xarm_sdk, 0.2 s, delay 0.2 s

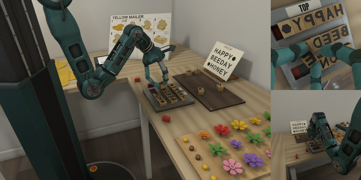R 389 163 922, 35 -25 -90, -39 -91 10, 26, tips 0 -23 152, 15 9 150, -21 12 152. Base. Camera 434 -594 1317, -19 85 -49, 98 17 -9
arm.set_servo_cartesian([388.5, 162.6, 921.8, 173.7, -25.0, -20.7])
arm.set_gripper_position(151)
arm.move_thumb(0.0, -23.3, 152.5)
arm.move_index(14.9, 8.6, 150.3)
arm.move_middle(-20.6, 11.9, 152.4)
base.move(0.0, 0.0, 0.0)

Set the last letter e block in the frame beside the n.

arm.set_servo_cartesian([354.4, 142.6, 916.4, 174.6, -24.9, -34.4])
arm.set_gripper_position(64)
arm.move_thumb(0.0, -20.2, 151.4)
arm.move_index(14.9, 9.0, 150.3)
arm.move_middle(-15.4, 8.3, 150.5)
base.move(-0.1, 0.0, 0.0)
